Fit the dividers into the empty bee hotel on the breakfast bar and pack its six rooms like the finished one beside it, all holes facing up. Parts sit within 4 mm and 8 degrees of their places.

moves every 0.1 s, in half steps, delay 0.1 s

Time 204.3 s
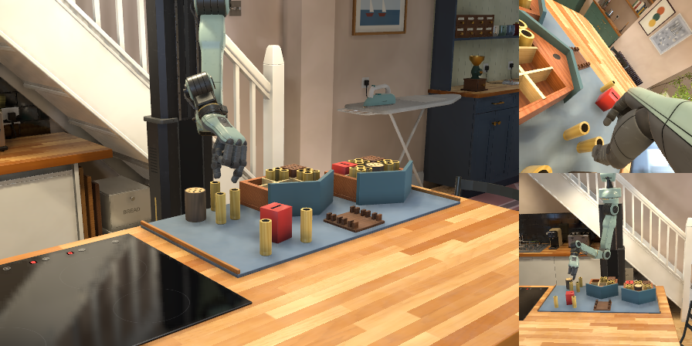C514 R477606654487598484578500438026t519525649i520588650m508552589r487548579e461585756

R486510477500492500500
R494512491499496502500
R498510499499498502500
R500504500
R500502500
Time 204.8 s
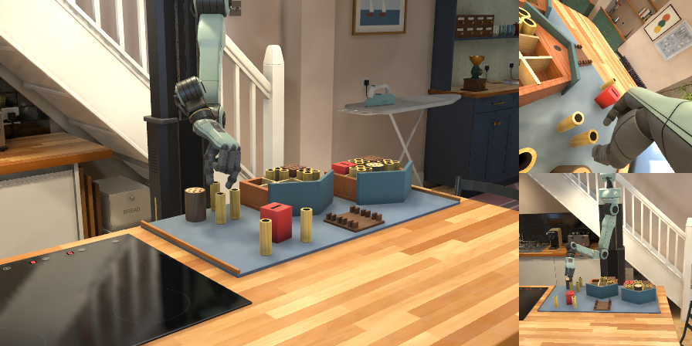C514 R475608650487598484581501442026t519525649i520588650m508552589r487548579e460584753

hold
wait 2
R502506501t500503500i499497500
R502514501i499498500
R500524500498498499500t500506499i500495499m500500498r500500498
R500528500t500501500i500498500m500501500r500500501
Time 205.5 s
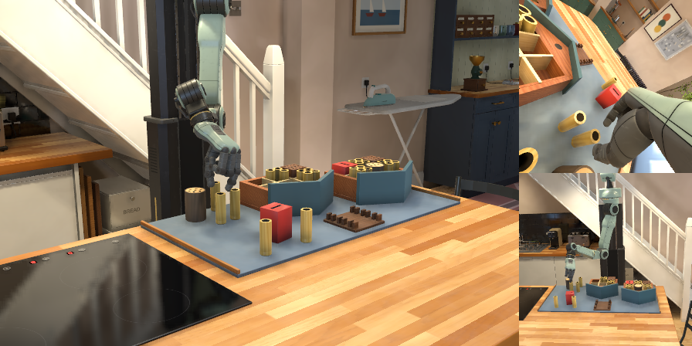C514 R475612650488598483582500442020t519529648i520584650m508552588r487548578e460584754

R500528500500500500500t500501500i500497500r500500501
R500524500t500503499i500495499m500500498r500500498
R502520501t500501500i500499500m500500501r500500501
R502516501r500500501
hold
